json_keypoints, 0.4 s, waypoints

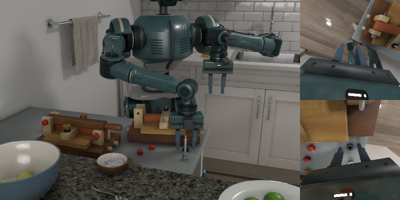R 543 -83 22, 0 0 -100, 22 98 0, 44. L 399 100 168, 0 0 -100, -37 -93 0, 35. Base. Camera 1537 -494 543, -91 26 -31, 27 96 -1
{"right": {"points": [543.3, -82.9, 141.9, 536.1, -114.3, 22.0, 550.0, -52.2, 21.8]}, "left": {"points": [398.8, 99.9, 287.5, 389.2, 74.7, 167.4, 409.6, 125.8, 167.7]}, "base": [0.0, 0.0, 0.000]}

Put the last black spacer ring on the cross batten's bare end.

{"right": {"points": [543.0, -82.9, 135.0, 535.9, -114.3, 15.1, 549.8, -52.2, 14.9]}, "left": {"points": [398.8, 99.8, 287.6, 389.2, 74.7, 167.5, 409.5, 125.8, 167.7]}, "base": [0.1, 0.1, 0.000]}
